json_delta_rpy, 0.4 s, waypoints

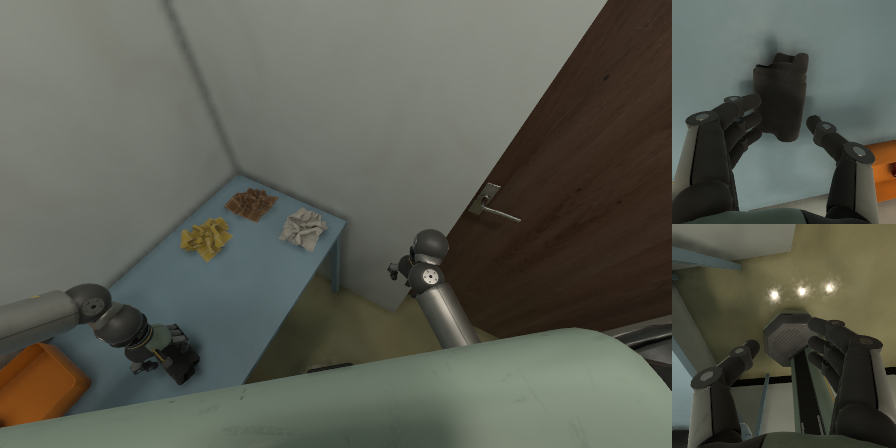R 381 -269 936, 2 0 -100, -65 -76 -1, 57, tips 0 -38 145, 23 36 147, 0 36 147, -23 36 147. L 297 445 888, -10 10 -99, -67 73 14, 53, tips 0 36 145, 23 -34 146, 0 -34 147, -23 -34 147. Base. Head -9 54. Camera 124 -9 1658, 58 -9 -81, -15 -99 0

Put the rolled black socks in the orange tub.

{"right": {"position": {"x": 0.9, "y": -0.3, "z": -0.4}, "thumb": {"thumb_x": 0.0, "thumb_y": 0.3, "thumb_z": 0.0}, "index": {"index_x": 0.0, "index_y": 0.8, "index_z": 0.0}, "middle": {"middle_x": 0.0, "middle_y": 0.4, "middle_z": 0.0}, "ring": {"ring_x": 0.0, "ring_y": 0.3, "ring_z": 0.0}}, "left": {"position": {"x": 12.8, "y": -11.4, "z": -17.0}, "rotation": {"roll": 7.7, "pitch": 7.8, "yaw": 1.0}, "grip": 0.52, "thumb": {"thumb_x": 0.0, "thumb_y": 7.9, "thumb_z": 0.0}, "index": {"index_x": 0.0, "index_y": -8.0, "index_z": 0.0}, "middle": {"middle_x": 0.0, "middle_y": -8.0, "middle_z": 0.0}, "ring": {"ring_x": 0.0, "ring_y": -8.0, "ring_z": 0.0}}}
